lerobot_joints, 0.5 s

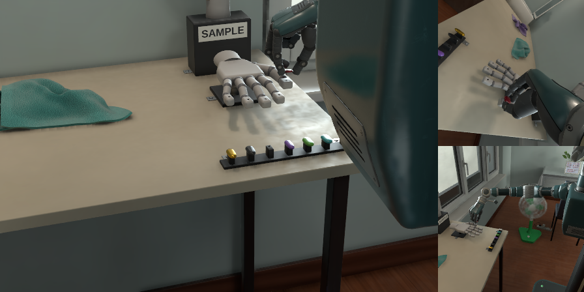R joints 72 22 -71 53 104 -60 -70, 693 -21 92, 18 8 -98, 9 99 10, 8, tips 17 27 124, 21 55 126, 4 46 118, -9 33 67, -20 34 61. Torso joints 641. Base. Camera -444 301 534, 88 -15 -46, -17 -98 -2
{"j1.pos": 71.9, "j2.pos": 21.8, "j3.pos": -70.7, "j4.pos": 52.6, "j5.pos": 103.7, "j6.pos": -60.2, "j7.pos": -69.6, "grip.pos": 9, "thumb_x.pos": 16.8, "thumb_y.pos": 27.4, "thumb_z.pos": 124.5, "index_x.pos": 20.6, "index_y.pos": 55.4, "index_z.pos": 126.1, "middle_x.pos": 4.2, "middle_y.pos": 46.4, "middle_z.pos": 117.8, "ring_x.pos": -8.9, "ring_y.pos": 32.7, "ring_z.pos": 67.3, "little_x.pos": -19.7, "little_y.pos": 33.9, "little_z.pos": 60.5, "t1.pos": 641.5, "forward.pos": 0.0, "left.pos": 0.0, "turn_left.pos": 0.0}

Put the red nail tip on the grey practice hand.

{"j1.pos": 71.3, "j2.pos": 22.3, "j3.pos": -72.7, "j4.pos": 52.7, "j5.pos": 105.2, "j6.pos": -56.6, "j7.pos": -67.2, "grip.pos": 0, "thumb_x.pos": 17.4, "thumb_y.pos": 31.2, "thumb_z.pos": 123.8, "index_x.pos": 20.3, "index_y.pos": 51.1, "index_z.pos": 124.7, "middle_x.pos": 4.6, "middle_y.pos": 46.9, "middle_z.pos": 118.2, "ring_x.pos": -9.6, "ring_y.pos": 33.1, "ring_z.pos": 67.5, "little_x.pos": -19.2, "little_y.pos": 34.0, "little_z.pos": 60.3, "t1.pos": 641.5, "forward.pos": 0.0, "left.pos": 0.0, "turn_left.pos": 0.0}
